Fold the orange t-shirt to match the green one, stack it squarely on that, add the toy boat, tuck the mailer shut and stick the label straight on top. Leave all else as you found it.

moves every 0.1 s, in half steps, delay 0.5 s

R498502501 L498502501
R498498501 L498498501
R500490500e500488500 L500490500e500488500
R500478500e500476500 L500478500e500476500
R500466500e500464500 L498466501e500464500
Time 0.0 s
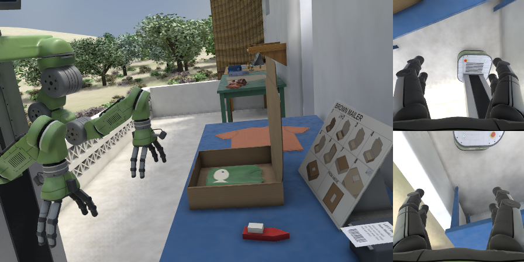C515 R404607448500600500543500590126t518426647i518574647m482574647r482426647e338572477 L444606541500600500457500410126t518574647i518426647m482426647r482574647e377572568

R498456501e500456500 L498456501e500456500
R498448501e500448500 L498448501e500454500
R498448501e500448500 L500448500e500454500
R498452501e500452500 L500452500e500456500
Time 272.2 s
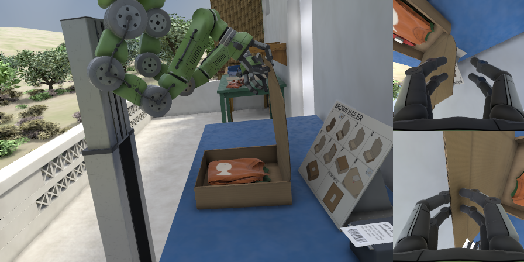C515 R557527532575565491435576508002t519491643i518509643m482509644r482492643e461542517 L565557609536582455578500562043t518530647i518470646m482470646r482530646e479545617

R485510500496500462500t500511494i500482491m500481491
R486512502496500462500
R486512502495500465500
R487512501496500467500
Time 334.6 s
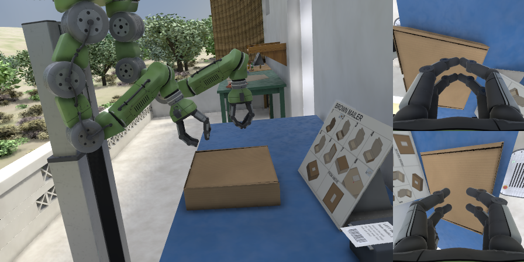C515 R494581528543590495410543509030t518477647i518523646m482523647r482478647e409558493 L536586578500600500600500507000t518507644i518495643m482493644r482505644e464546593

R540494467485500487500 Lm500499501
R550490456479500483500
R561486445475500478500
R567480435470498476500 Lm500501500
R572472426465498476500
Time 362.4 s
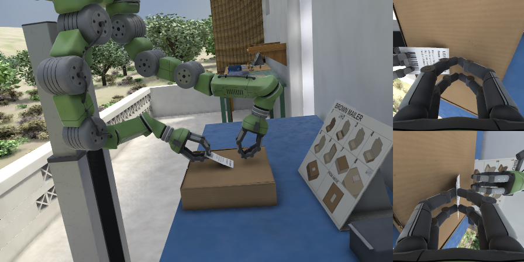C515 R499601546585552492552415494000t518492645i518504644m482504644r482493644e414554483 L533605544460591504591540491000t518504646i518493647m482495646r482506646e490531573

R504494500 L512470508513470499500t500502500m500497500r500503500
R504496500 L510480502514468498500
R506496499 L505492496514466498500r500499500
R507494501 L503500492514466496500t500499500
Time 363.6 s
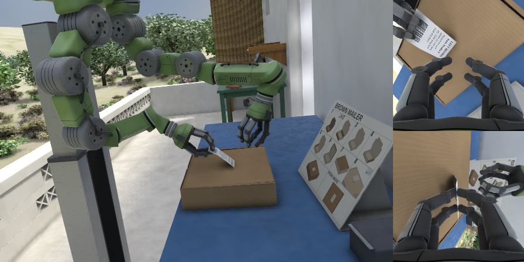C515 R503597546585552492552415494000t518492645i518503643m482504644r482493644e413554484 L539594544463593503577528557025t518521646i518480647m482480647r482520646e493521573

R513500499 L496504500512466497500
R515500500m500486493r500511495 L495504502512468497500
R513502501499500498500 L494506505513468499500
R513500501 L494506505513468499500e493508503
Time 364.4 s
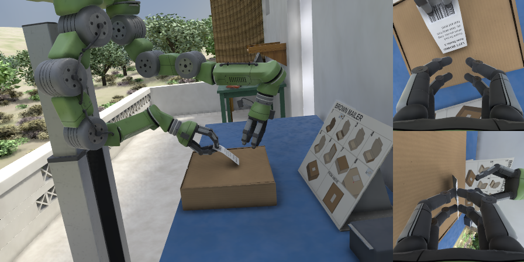C515 R507595546585551491551414495000t518492645i518503643m482504644r482493644e413555486 L539594542465594503542512590024t518521646i518480647m482480647r482520646e492521572

hold
hold
L498502501500500500500
hold
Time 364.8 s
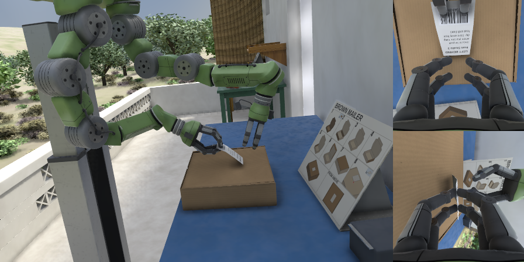C515 R511595545586550491550414495000t518492645i518503643m482504644r482493644e413554488 L538595543466594503515502599024t518521646i518480647m482480647r482520646e491523573

R496508502 L493506499
R495514502 L488510497500498500500
R495518502t500507497i500487493m500486492 L481514497
R495516502501500502500 L477516502
R491516504500500504500 L471518504
R488516503501500506500 L469520503
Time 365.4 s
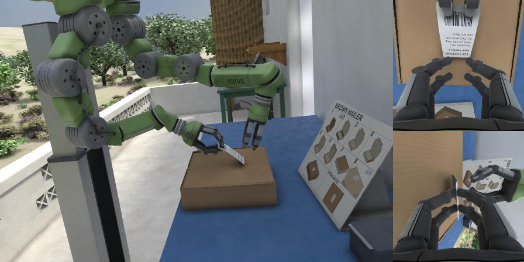C515 R512595545586550491550413495000t518492645i518503643m482504644r482493644e413555489 L538595543466594503510500600024t518521646i518480647m482480647r482520646e490523573

R487516501501500508500 L467524504
R487518501500500509500 L467526504
R489518500500500509500 L469524503
R490516502501500508500 L472522501
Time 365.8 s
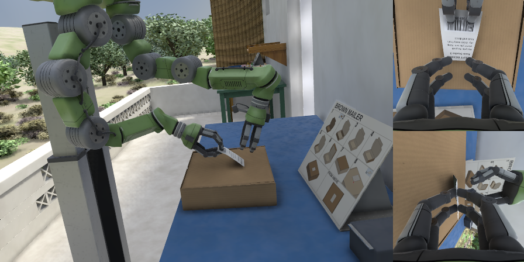C515 R511598546586551491550414495000t518492645i518503643m482504644r482493644e413555489 L535598543466594503509500600024t518521646i518480647m482480647r482520646e487526574

R494510501501500506500 L479522503
L486520502
L489518500
L496514500
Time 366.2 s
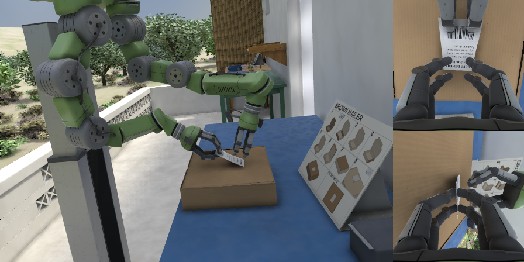C515 R509601546583555492554416494000t518492645i518503643m482504644r482493644e413555489 L529602544466594503509500600024t518521646i518480647m482480647r482520646e481530576

L498508501
hold
hold
R498502501 L498506501
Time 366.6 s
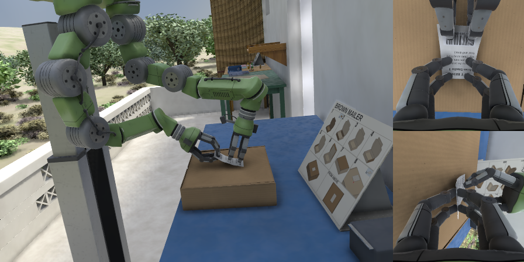C515 R507604546580559492558419494000t518492645i518503643m482504644r482493644e414555489 L524607544466594503509500600024t518521646i518480647m482480647r482520646e478533577

L498510501
L498512501
L498514501m500499500
L498516501
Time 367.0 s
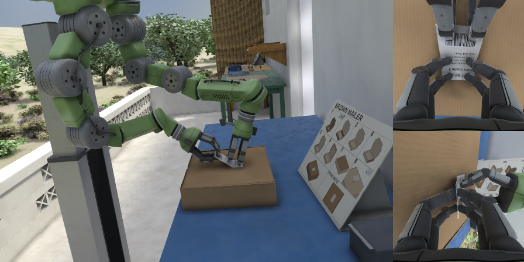C515 R507604546580559492559419494000t518492645i518503643m482504644r482493644e414555489 L523608544466594503509500600024t518521646i518480647m482480647r482520646e477534577

L496518502
Lm500498501
L496516502501500502500r500501502
Lm500497502
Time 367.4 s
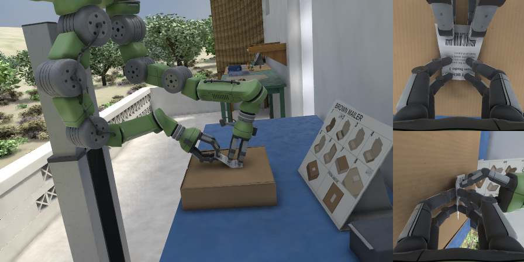C515 R507604546580559492559419494000t518492645i518503643m482504644r482492645e414555489 L523609544466594503509500600024t518521646i518480647m482481646r482520646e478534577

hold
Rt500505497i500490494m500489494r500509496
Rt500502499i500496498m500496498r500503499 Lr500501502
Rt500499500i500501500m500501500r500499500 Lm500496502
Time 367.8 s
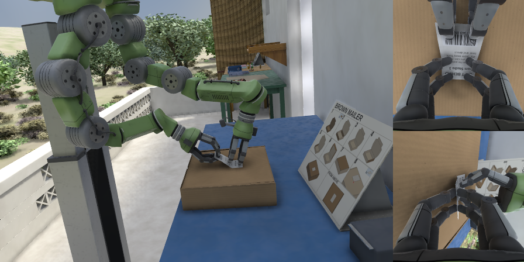C515 R507604546580559492559419494000t518492645i518503643m482504644r482492645e414555489 L524609544467594503509500600024t518521646i518480647m482481645r482520645e478535577

Rt500499500r500499500
Rt500498500i500502500m500502500r500498500 Lm500496503r500502503
Rt500498500i500503500m500503500r500498500
Rt500498499i500503500m500504500r500498499 Lm500495503
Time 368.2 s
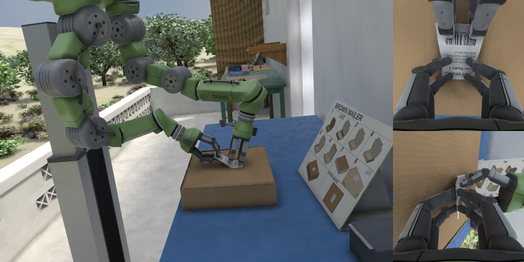C515 R507604546580559492559419494000t518492645i518503643m482504644r482492645e414555489 L524609544467594503509500600024t518521646i518480647m482481646r482519646e478535577

Rt500498499r500498499 Lr500503502
hold
Ri500501500 Lm500494502
hold
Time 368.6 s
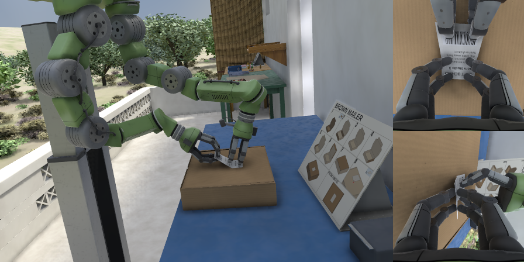C515 R507604546581559492558419494000t518489646i518505644m482505644r482489646e414555489 L524609544468595503509500600024t518521646i518480647m482481646r482519646e478535577

Rt500501499r500501499 Lm500493502
Rt500502499r500502499 Lr500504501
Rt500502500
Rt500502500r500502499
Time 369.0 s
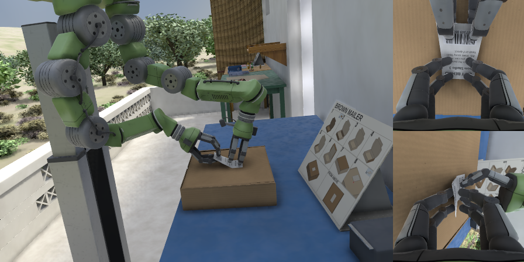C515 R507604546581559492558419494006t518485645i518507644m482509644r482486645e414555489 L524609544468595503509500600024t518521646i518480647m482482647r482519647e478534577

Rr500502499 Lm500492502
Rt500501500 L495518502r500504502
Rr500503499 Lm500491502
hold
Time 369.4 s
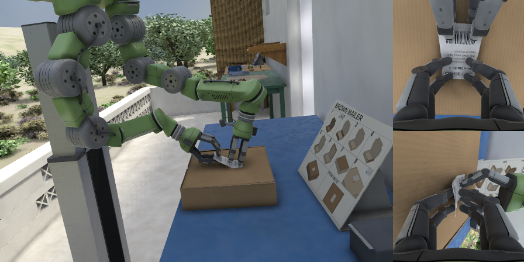C515 R507604546581559492558419494006t518486645i518508644m482509644r482486645e414555489 L524609544468595503509500600024t518521646i518480647m482482646r482519647e478534577

R498502501 Lr500505502
R494502501 Lm500491503
R492502501
R489500500
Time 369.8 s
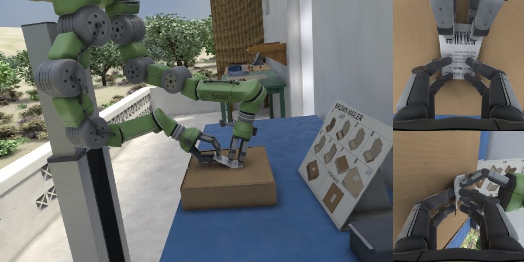C515 R507604546581559492558419494005t518487645i518508644m482509644r482487645e414555489 L524609544468595503509500600024t518521646i518480647m482481646r482519646e477535577

R486500502r500501500 Lm500490503r500506503
R486500504
R489500505t501503498r500499501
R493498503t501503497 Lm500490503
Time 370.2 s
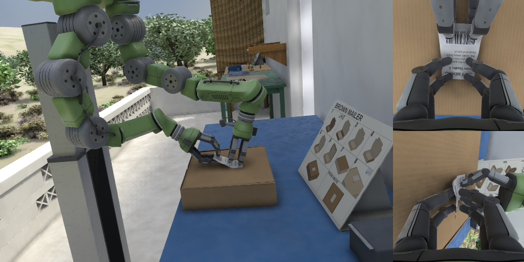C515 R506604546581559492558419494005t518487646i518508644m482509644r482487645e414555489 L524609544468595503509500600024t518521646i518480647m482481646r482519646e477535577

hold
Rt500502498 Lm500495502
Lm500497502
Rt500501500 Lm500498502
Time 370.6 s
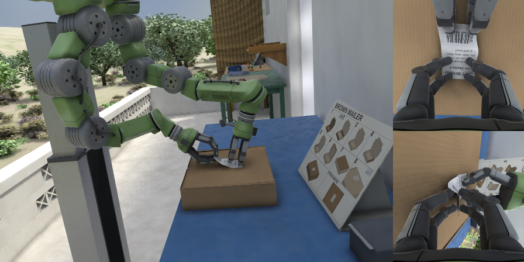C515 R505604546581559491558419494007t518486646i518508644m482509644r482489645e414555488 L524609544468595503509500600024t518521646i518480647m482479646r482520647e477535577

Rt500499501i500503501m500503501r500499500 Lm500499502
Rt500498502i500511503m500511503r500498501 Lm500499501
Ri500512503m500512503 Lm500500501
Ri500513503m500513503 Lm500501501r500505501
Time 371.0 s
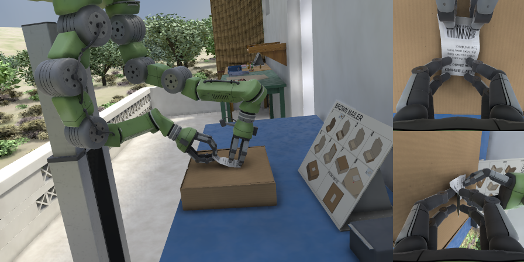C515 R504603547581559492558419494005t519487644i518508644m482509644r482488645e413555488 L524609544468595503509500600024t518521646i518480647m482475647r482520647e478535577

Ri500512502m500512502
Ri500512501m500512501 Lm500502500
Ri500511500m500511500 Lm500502500
Ri500511500m500511500 Lm500503500
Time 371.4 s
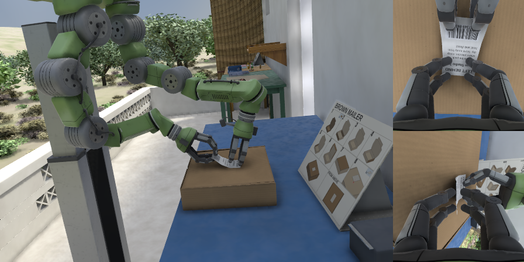C515 R504603547581559492558419494011t519487645i518514645m482514646r482487646e413555487 L524609544468595502509500600024t518521646i518480647m482476648r482520647e477535577

Ri500511499m500511499
Ri500511499m500511499 Lm500504500
Ri500508499 Lm500505500r500503502
hold
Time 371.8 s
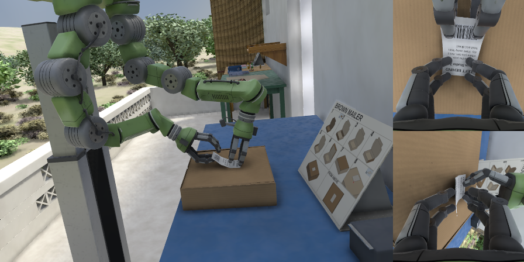C515 R504603547580559492558419494026t519486646i518528648m482529648r482486646e413555487 L524609543468595502509501600024t518521646i518480647m482477647r482521647e477535577

Lm500506499
hold
Lm500507499r500502501
Lr500503502
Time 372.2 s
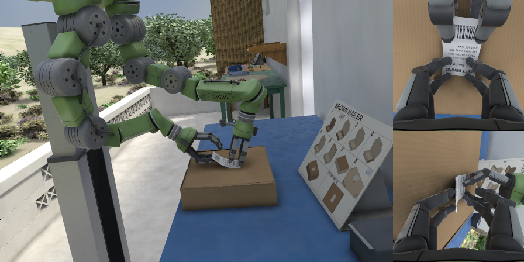C515 R504603547581559492558419494037t519486646i518539647m482540647r482486646e413555487 L524609543468595502509501600024t518521646i518480647m482477647r482521647e477535577

R501504502
hold
hold
Lm500501500
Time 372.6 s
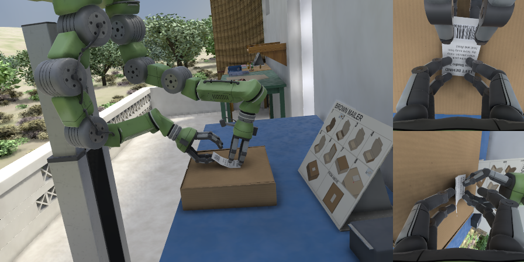C515 R504603547580559492558419494042t519486646i518544647m482544647r482486646e413555487 L524609544468595503509500600024t518521646i518480647m482480647r482520646e477535577

L494510505
L494502505
L495496502m500499500
R500502500 L496492502r500504502
R499502498500498500500 L496492502m500498500r500502500
R501502497500496500500 L496494502m500498500r500498499
R500502496500496500500 L496498500r500497498
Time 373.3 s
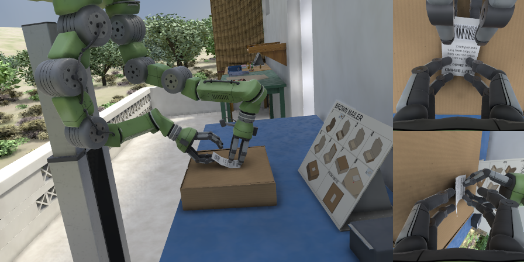C515 R504604547580559492558419494042t519486646i518544647m482544647r482486646e414555488 L524609544468595503509500600024t518521646i518480647m482482646r482519646e478534577

R500502496500496500500 L496502500
R501502497502496499500 L494502501
R501502497499496498500 L494502501
R499502498
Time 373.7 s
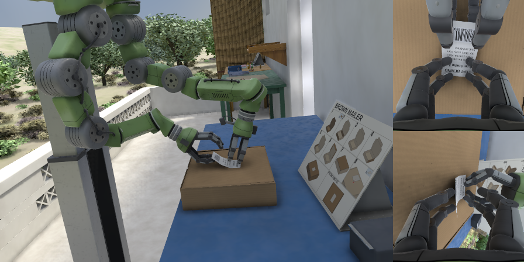C515 R504604547580559492559419494042t519486646i518544647m482544647r482486646e413555487 L523607544466594503509500600024t518521646i518480647m482481646r482523648e477534577

hold
hold
hold
hold
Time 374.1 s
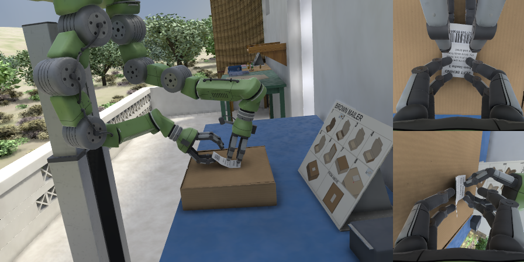C515 R505604546581559495559419496042t519486646i518544647m482544647r482486646e412554486 L523607544466594503509500600024t518521646i518480647m482480647r482520647e477534577

R497502499
hold
hold
hold
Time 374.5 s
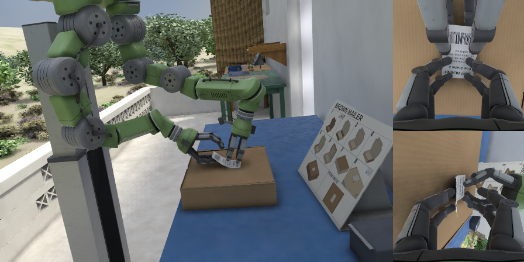C515 R505604546581558495558419497042t519486646i518544647m482544647r482486646e412554486 L522607544466594503509500600024t518521646i518480647m482480647r482520646e476534577

R495502502 L496506500
R493502503500502500500 L492512501
R493502503 L492514501
R491500504500502500500 L496512502
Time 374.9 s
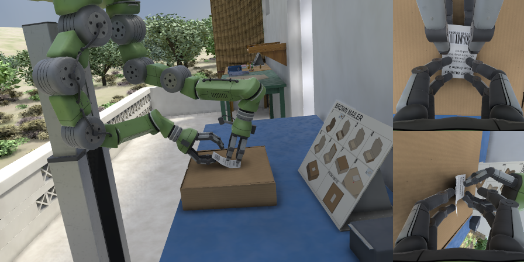C515 R505604545581558495558419497042t519486646i518544647m482544647r482486646e411554486 L522607544466594503509500600024t518521646i518480647m482480647r482520646e476534577

R485502505500504500500 L498510501
R479502503500506500500 L498510501
R474502501
R470500500
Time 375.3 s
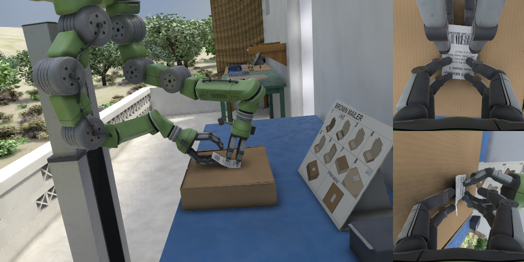C515 R504604546581558495558419497042t519486646i518544647m482544647r482486646e412554486 L521608544466594503509500600024t518521646i518480647m482480647r482520646e476534577

R468496501
R470494500 Lm500499501r500500501
R481498497
hold
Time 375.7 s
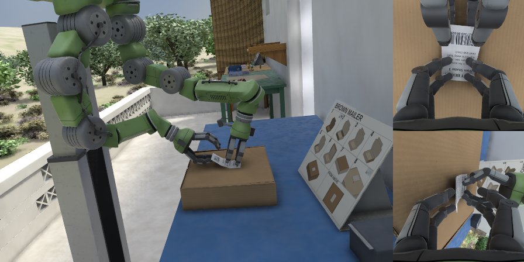C515 R501603546581558493558419495042t519486646i518544647m482544647r482486646e413554485 L521609544467594503509500600024t518521646i518480647m482480646r482520646e476535577

hold
R501502502
R500500500500502500500
R496494491500504500500
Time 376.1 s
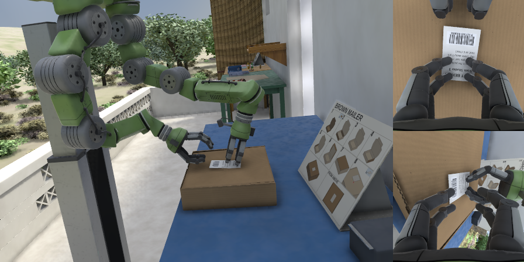C515 R495603546581558492558419495042t519486646i518544647m482544647r482486646e414553482 L521609544467594503509500600024t518521646i518480647m482480646r482520646e476535577

R493488479501508502500
R495484459501516502500
R500480441502522504500 Lm500498501
R500480432500524504500
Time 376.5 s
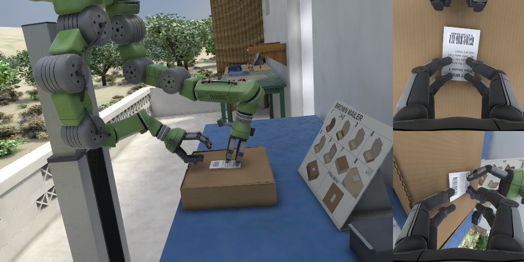C515 R494602546581558492558419495042t519486646i518544647m482544647r482486646e414553481 L521609544467594503509500600024t518521646i518480647m482480646r482520646e476535577

R504478430500524504500
R521476425502520504500e461494496
R536476423502516505500
R527486447500510504500
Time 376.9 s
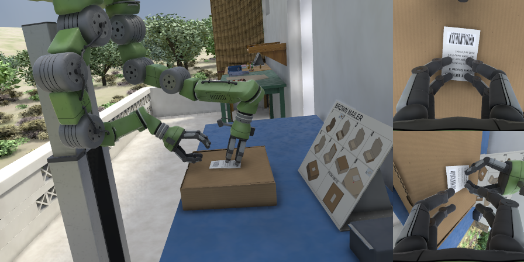C515 R493600543580559489558419492042t519486646i518544647m482544647r482486646e413552479 L521609544467594503509500600024t518521646i518480647m482480646r482520646e476535577

R511496480
hold
R501502502499500498500 Lm500497502
hold
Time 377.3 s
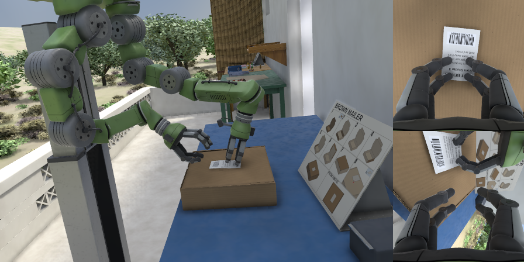C515 R494595526575562476559422480042t519486646i518544647m482544647r482486646e406549477 L521609544467594503509500600024t518521646i518480647m482480646r482520646e476535578

hold
Lr500499501
hold
R503502501 Lm500496501
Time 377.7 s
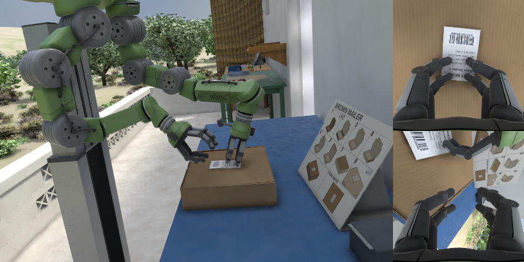C515 R497592519572564473560423477042t519486646i518544647m482544647r482486646e402549478 L521609544467594503509500600024t518521646i518480647m482480646r482520647e476535578

hold
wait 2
R521492462501506502500t500483501i500487500m500487500r500483501 L496502502t500505500i500494500m500490500r500506500
R542480427502514505500t500481501i500489500m500489500r500481501 L496494502500500500500t500509500i500490500m500484500r500512500
R548474411502516505500e466508557 L495488502500500489500m500484499r500513499e496496502
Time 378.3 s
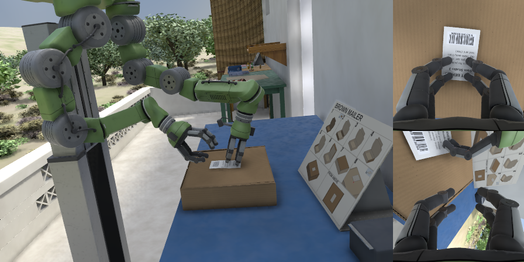C515 R497592519572563472559422477042t519486646i518544647m482544647r482486646e402549478 L521609544467594503509500600024t518521646i518480647m482481647r482520647e476535578

R544472412502516505500e484508533 L494486501497500479500m500496499r500507499e453518517
R539474419502512504500e495508557 L492492501496504476500m500502500r500501500e464520514
R536478427502508504500 L494498501496508476500m500505500r500499500
R535480432502506504500e506502528 L497500499498510475500e452532519
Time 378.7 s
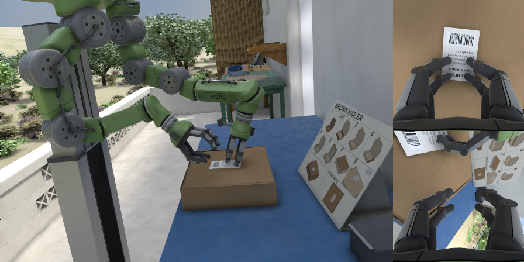C515 R500591514571564471559423475045t519478646i518538647m482539647r482479647e400549479 L521608544467594503509500600029t518523646i518478647m482475647r482522647e475535578

R534482434502504504500e526504539 L498504501498508475500e472526510
R534482434502504504500 L498510501497504479500
R532480440502504504500 L496516502496502482500
R518488461 L496520502499500487500
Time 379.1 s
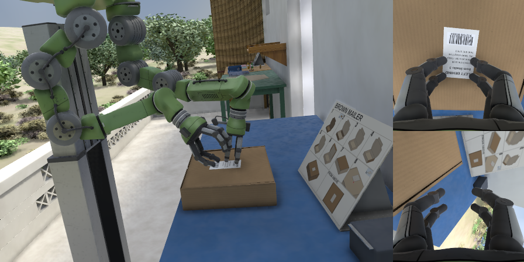C515 R509585496565568466559426468050t519467647i518533647m482534647r482468647e396550492 L521606544480598502511500599043t518529646i518470647m482468647r482531647e468537580

L498518501
R497502499500502500500 L497518499
R498502501 L498514501
L498512501
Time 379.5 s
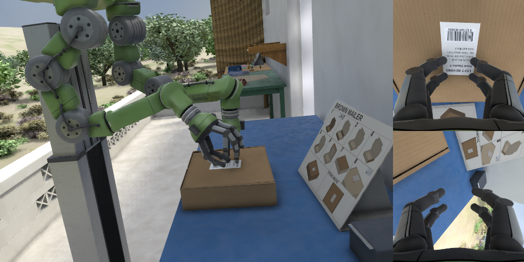C515 R517581482562570465560429465050t519467647i518533647m482533647r482467647e401551500 L521607544496600500515500599043t518529646i518470647m482470647r482530647e459542584

L498512501
hold
hold
hold
